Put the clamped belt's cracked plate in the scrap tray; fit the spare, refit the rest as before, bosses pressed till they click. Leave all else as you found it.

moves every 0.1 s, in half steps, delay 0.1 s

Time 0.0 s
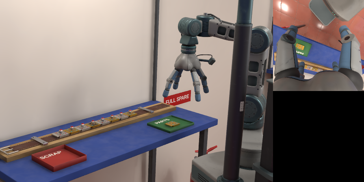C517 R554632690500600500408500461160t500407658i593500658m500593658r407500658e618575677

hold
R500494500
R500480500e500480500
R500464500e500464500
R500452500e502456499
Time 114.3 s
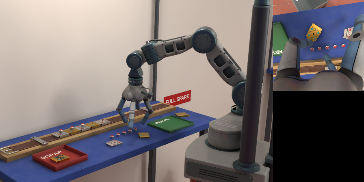C517 R504669704499600501400499509055t500463658i624500638m500537657r375500638e570578688

R533530485498476499500
R516528491498486499500
R507522496500492500500e501510496
R504514499
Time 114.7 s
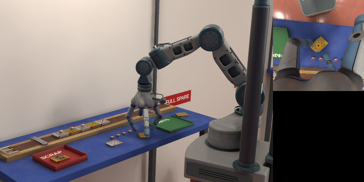C517 R512674700500600500400500490055t500463658i624500638m500537657r375500638e575576686

R500510500
hold
hold
hold
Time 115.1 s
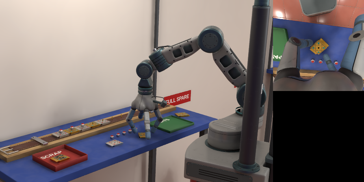C517 R513677699500600500401500489055t500463658i624500638m500537657r375500638e575577685

R500510500t500505500m500495500
R498518501499500498500
R498520501t500505500
R500516500t500505500m500495500
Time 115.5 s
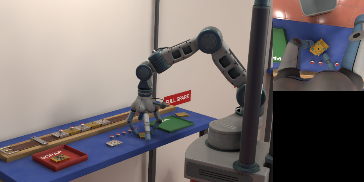C517 R512679699501600500401501489047t500467658i624500638m500533657r375500638e574578685

Rt500505500m500495500
Rt500505500
Rt500501500m500499500
R500506500t500510496i498500502m500486494r502500502
Rt500519491i496500504m500472486r505500505
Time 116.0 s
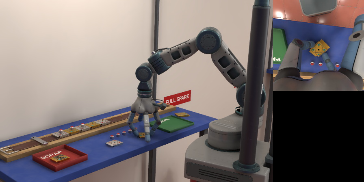C517 R512680699501600500401500489041t500471658i624500638m500530658r375500638e573578686

Rt500525486i493500506m500463478r507500506
Rt500523488i493500505m500465480r507500506
R500506500t500516492i493500505m500474486r507500505
R500494500i493500505m500475486r507500505
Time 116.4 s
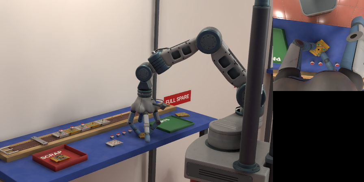C517 R512680699500600500401500489025t500478654i618500643m500522654r382500643e573578686

R501480502500502500500t500516492i493500505m500474485r507500505
R497462505501510502500t500517492i493500505m500473484r507500505
R492454508500520500500t500518491i493500505m500472483r507500505
R477452521500528500500i493500504m500471483r506500504
